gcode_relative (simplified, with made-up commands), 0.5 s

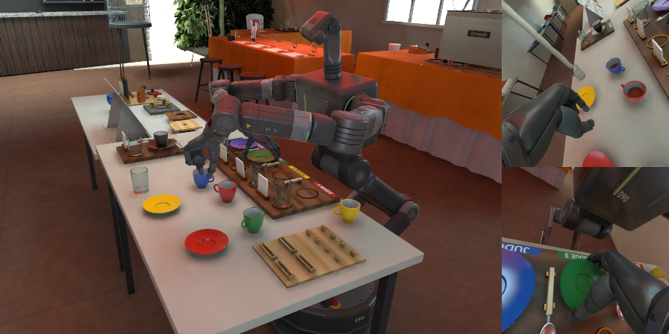R 277 -107 36, -6 -2 -100, -87 50 4, 96, tips 15 -16 121, 21 111 121, 3 109 124, -12 106 122, -28 103 103. L 619 182 154, 0 0 -100, -36 93 0, 8, tips 15 -30 125, 15 -63 126, 6 -44 74, -10 -40 66, -22 -39 60. Base. Camera 976 1143 622, -42 -81 -40, -89 46 1

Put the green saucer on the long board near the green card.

T1 G91 G1 X0.5 Y0.3 Z3.5
T1 M100 (thumb) 3.1 -12.0 -3.3
T1 M100 (index) 0.3 10.5 -4.1
T1 M100 (middle) 0.4 10.9 -2.3
T1 M100 (ring) -1.2 8.1 -1.5
T1 M100 (little) -0.1 2.5 -1.5
